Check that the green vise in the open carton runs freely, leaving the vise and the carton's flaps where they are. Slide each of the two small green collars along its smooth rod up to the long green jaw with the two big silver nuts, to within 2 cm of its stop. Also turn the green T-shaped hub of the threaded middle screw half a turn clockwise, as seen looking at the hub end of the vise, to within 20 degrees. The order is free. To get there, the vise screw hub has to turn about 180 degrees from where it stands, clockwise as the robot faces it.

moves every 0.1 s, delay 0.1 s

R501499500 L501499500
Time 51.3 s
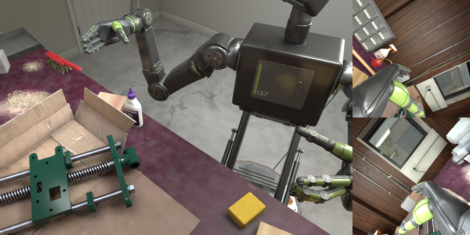C543 R448607446510497401401497490096t515488623i521606624m504606625r487607622l472604602e484685492 L555603333405483526528493596096t515512623i521394624m504394625r487393622l472396602e628682364

Rm500498500
Ri498500500m500481499r500489501l500498501
Ri496500500m500456485r500458494l502476507
Ri495500500m502446462r502437467l506446496 L501500499
Rm502461457r503452448l507440467
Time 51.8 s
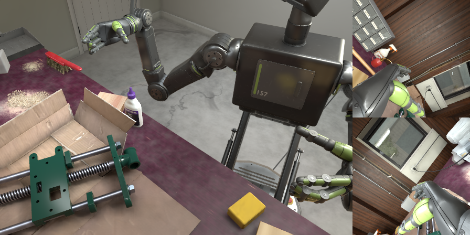C543 R448607446510497401401497490085t515488623i518605624m504570616r487574619l473587608e484685492 L555603334405483526528493596096t515512623i521394624m504394625r487393622l472396602e628682364

Ri498500500m502484471l504464455
Rl501491466
Rm500499494l500501488
Rt500501500i500499500m500500495r500500495l501501494
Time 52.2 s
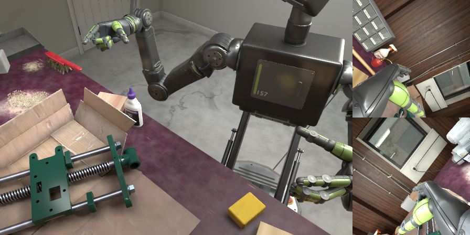C543 R448607446510497401401497490072t515488623i515605624m506543579r490540571l478538563e484685492 L555603333405483526528493596096t515512623i521394624m504394625r487393622l472396602e628682364

R499500497503498504500t500512501i500489501
R496503494507496510500t500515501i500487501
R493506491510494516500t500507502i500493502
R491507488513492520500t500519501i500481501m500500498r500501498l500500498
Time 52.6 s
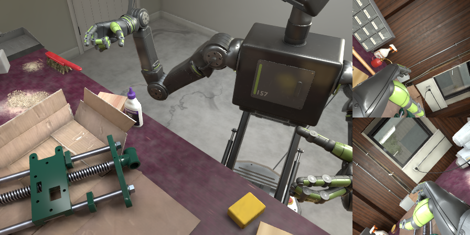C543 R446609444514505401402488485053t515500624i515594625m506543574r490540566l479539559e483684493 L555603333405483526528493596096t515512623i521394624m504394625r487393622l472396602e628682364

R490507487516491523500t500508500i500491500m500500499r500500499l500501500
R489508488517490524500t501520498i501481498m500500498r500501498l500500499
R489508488516490523500t500493499i500508499m500500501r500500501l500500501
R490508488516490523500
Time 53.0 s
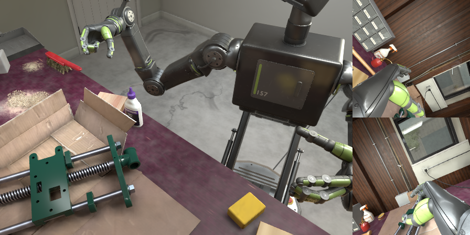C543 R441614439522534409414462465029t516516625i516576625m506543572r490541565l479539558e479680494 L555603333405483526528493596096t515512623i521394624m504394625r487393622l472396602e628682364

R490509487517490523500m500500502
R489511485517490523500
R488513484517489522500
R488514483517488521500
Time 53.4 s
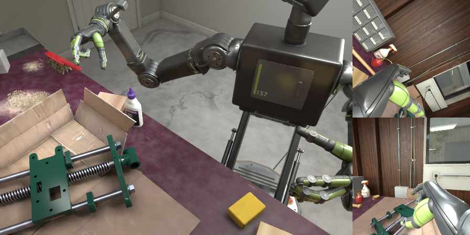C543 R436620434518563424438447442047t515504625i515589625m506543574r490540566l479539559e474672496 L555603333405483526528493596096t515512623i521394624m504394625r487393622l472396602e628682364

R488517481516486521500
R488520478516485520500
R488522476515484520500
R488525474514483520500
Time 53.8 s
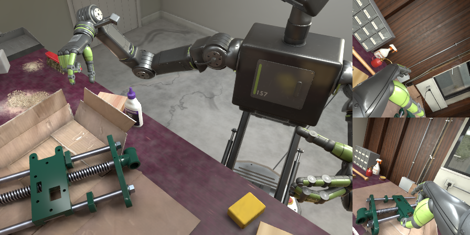C543 R430629425509584446469451419048t515504625i515589625m506543574r490540566l479539559e469662497 L555603333405483526528493596096t515512623i521394624m504394625r487393622l472396602e628682364

R488530472512481520500
R489534470510479519500
R490537469507479519500e491474498
R491538469504478520500e492474497
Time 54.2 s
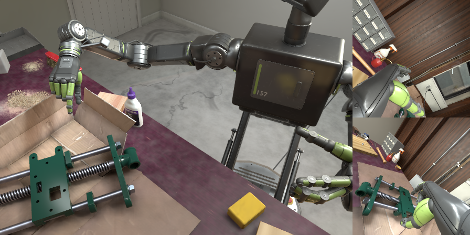C543 R424644413497593463509463407048t515504625i515589625m506543574r490540566l479539559e464651496 L555603333405483526528493596096t515512623i521394624m504394625r487393622l472396602e628682364

R493539473502478520500e493477495
R494537477500480519500e494492488
R495530482499486513500e497508485
R498521487499493506500e498511487
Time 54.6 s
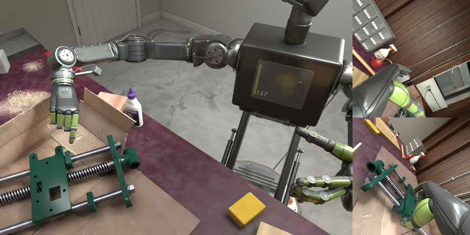C543 R419661402482591463545474415048t515504625i515589625m506543574r490540566l479539559e461642494 L555603333405483526528493596096t515512623i521394624m504394625r487393622l472396602e628682364

R500511493
R501503498
hold
L502499501
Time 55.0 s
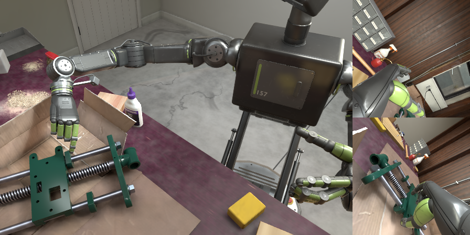C543 R418666400481591462549475416048t515504625i515589625m506543574r490540566l479539559e461646490 L555603333405483526528493596096t515512623i521394624m504394625r487393622l472396602e628682364

R502498500
hold
hold
R502497501
R503496501
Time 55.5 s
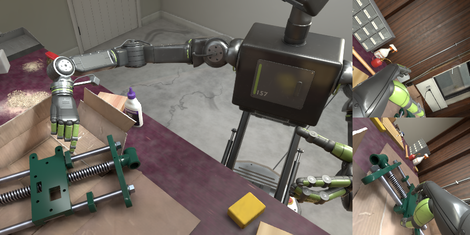C543 R418666400481591462549475416048t515504625i515589625m506543574r490540566l479539559e461646490 L555603333405483526528493596096t515512623i521394624m504394625r487393622l472396602e628682364

hold
hold
hold
R500504497
R499511494
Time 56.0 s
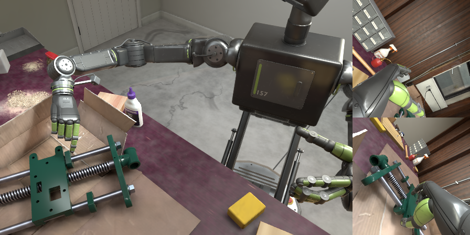C543 R419665400481591462549475416048t515504625i515589625m506543574r490540566l479539559e461645491 L555603333405483526528493596096t515512623i521394624m504394625r487393622l472396602e628682364

R497518490
R494522488
R494520489
R496514492
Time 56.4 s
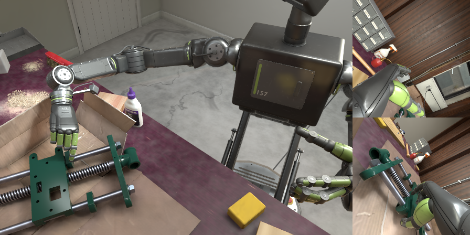C543 R417673396481591462549475416048t515504625i515589625m506543574r490540566l479539559e461651485 L555603333405483526528493596096t515512623i521394624m504394625r487393622l472396602e628682364

R498508496
R499504498
hold
hold
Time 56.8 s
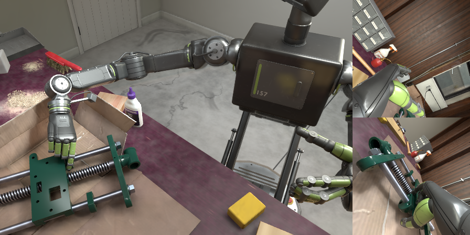C543 R415678393481591462548475416048t515504625i515589625m506543574r490540566l479539559e461654482 L555603333405483526528493596096t515512623i521394624m504394625r487393622l472396602e628682364

R501499501500500501500
hold
hold
hold
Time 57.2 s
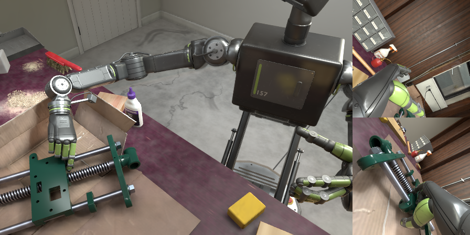C543 R415678393481590462549475416048t515504625i515589625m506543574r490540566l479539559e461654482 L555603333405483526528493596096t515512623i521394624m504394625r487393622l472396602e628682364

hold
R501498500t500511500i500488500
hold
Rt500498500i500488500
Rt500504500i500495500m500500499
R500498500500500500500t500521498i501481498m500500497r500500497l500500498
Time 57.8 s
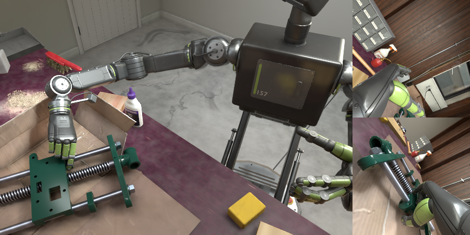C543 R415678393481590462549475416039t516509625i516582626m506543574r490540566l479539559e461654482 L555603333405483526528493596096t515512623i521394624m504394625r487393622l472396602e628682364

Rt502538493i503468493
R502498501t500536492i503464490m500500497r500500497l501500497
R504498502501500499500t499535490i504459486m500500497r500500497
R510497504503499497500i505458486m500500497r500500497l501501498
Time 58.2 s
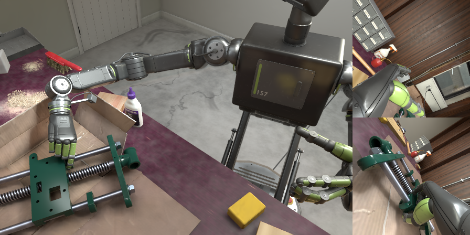C543 R415678393481590461549474417029t517518624i516580626m506543571r490540563l479539557e461654482 L555603333405483526528493596096t515512623i521394624m504394625r487393622l472396602e628682364

R515496508505499496500t504529491i504462488m500500497r500500497l500500498
R522494510506498494500t507524493i505466490m500500497r500500497l500500498
R528494513507498493500t509518495i504472493m500500497l500500498
R530495515507498492500t507506499i500479495m500500497r500501497l500501498
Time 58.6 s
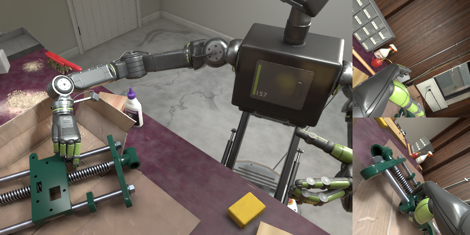C543 R420678394487593466548475416017t510528622i517577626m506544567r491540559l479540554e461652484 L555604333405483526528492596096t515512623i521394624m504394625r487393622l472396602e628682364

R530494515506498492500t508501501i501484497m500500497l500501498e500486516
R529495514506499492500t508497501i502487498m500501498
R529495514507499492500t507496502i501490499r499501499l500501499
R527496513507499492500t507495501i501491499m500501499 L502498501
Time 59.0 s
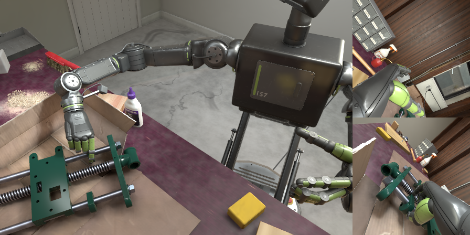C543 R432678399499596474548477415020t511526623i514578625m506544563r491541557l479541552e461648491 L555603333405483526528492596096t515512623i521394624m504394625r487393622l472396602e628682364

R524496512506499493500t504497501r499502499
R520497510505499494500 L502499501
R514498508503499496500t505501500i502488498
R509499506t506506499i503483497
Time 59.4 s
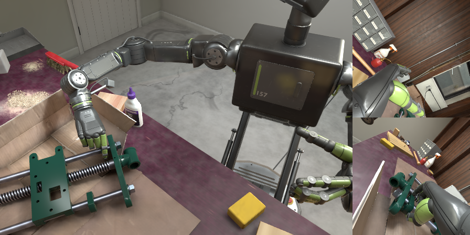C543 R441677402508598482547480414025t509522623i514580625m506545563r490543556l478542551e461643494 L555603333405483527528493596096t515512623i521394624m504394625r487393622l472396602e628682364

R506499505t507508499i503481497
R505498505501500499500t506509499i503479497
hold
hold
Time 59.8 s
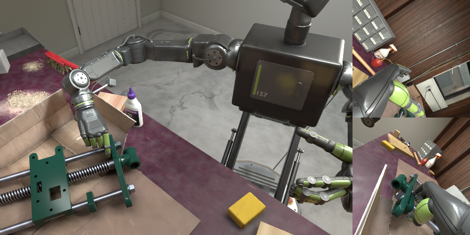C543 R443677403510598482547480414023t509524623i514579625m506545563r490543556l478542551e462643495 L555603333405483526528492596096t515512623i521394624m504394625r487393622l472396602e628682364

R503499503t507506499i503481497
R503498502t507503500i503484498m500500501r500500501l500500501
R502498501t506493502i502496500m500499505r500499502l501499504
R502498501500500500500t506482502i501507500m500500506r500498506l501498507
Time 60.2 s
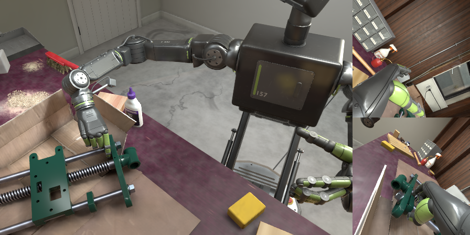C543 R443677403510598482547480414022t509525623i514578625m506545563r490543556l478542551e462643495 L555603333405483526528492596096t515512623i521394624m504394625r487393622l472396602e628682364

R503497502t505481501i500511500m500498508r500498508
R503492503t506483500i500511500m500499507l500499504
R502487502500499501500i500505499r500500504 L501499500
R503484502502493503500t500498500i500501500r500500502l500500501
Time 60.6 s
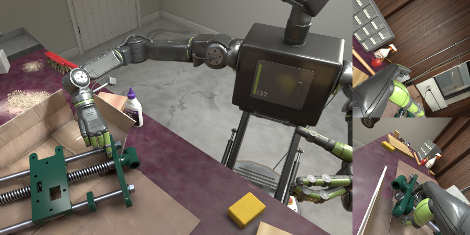C543 R443675404510598482547479414045t515505625i515589626m506543572r490540564l479539558e461642495 L555603334405483527528493596096t515512623i521394624m504394625r487393622l472396602e628682364

R506482502505487505500
R508483500507481508500t499502500
R510486499509477510500
R511487499511475510500
